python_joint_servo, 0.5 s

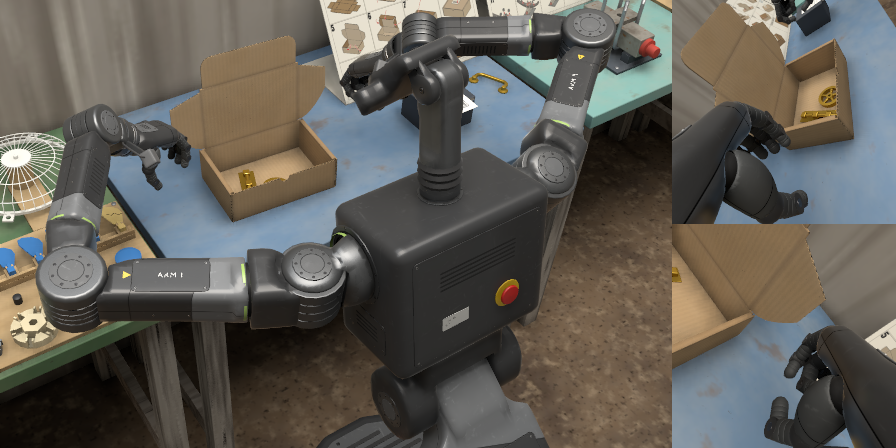R joints 127 56 -112 113 80 -55 41, 532 -201 127, 0 1 -100, 94 35 0, 12, tips 17 28 106, 17 66 108, 6 43 74, -10 40 66, -21 39 60. L joints 108 66 -88 98 125 -61 -43, 512 242 154, 7 -17 -98, -35 92 -18, 50, tips 15 -14 124, 21 -79 125, 4 -80 126, -12 -79 122, -27 -82 109. Torso joints 172. Base. Camera -655 684 1211, 59 -41 -69, -55 -84 3
right.servo_j([2.212, 0.978, -1.950, 1.970, 1.399, -0.956, 0.722])
right.gripper.move(0.012)
right.move_thumb(0.017, 0.028, 0.106)
right.move_index(0.017, 0.066, 0.108)
right.move_middle(0.006, 0.043, 0.074)
right.move_ring(-0.010, 0.040, 0.066)
right.move_little(-0.021, 0.039, 0.060)
left.servo_j([1.883, 1.157, -1.538, 1.704, 2.175, -1.068, -0.755])
left.gripper.move(0.050)
left.move_thumb(0.015, -0.014, 0.124)
left.move_index(0.021, -0.079, 0.125)
left.move_middle(0.004, -0.080, 0.126)
left.move_ring(-0.012, -0.079, 0.122)
left.move_little(-0.027, -0.082, 0.109)
torso.move(0.172)
base.move(0.000, 0.000, 0.000)

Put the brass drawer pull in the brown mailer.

right.servo_j([2.268, 1.161, -2.007, 1.945, 1.292, -1.082, 0.871])
right.move_thumb(0.017, 0.027, 0.106)
right.move_index(0.017, 0.065, 0.108)
right.move_ring(-0.010, 0.040, 0.065)
left.servo_j([1.886, 1.157, -1.537, 1.704, 2.175, -1.070, -0.753])
left.move_index(0.021, -0.079, 0.126)
left.move_ring(-0.012, -0.080, 0.122)
torso.move(0.171)
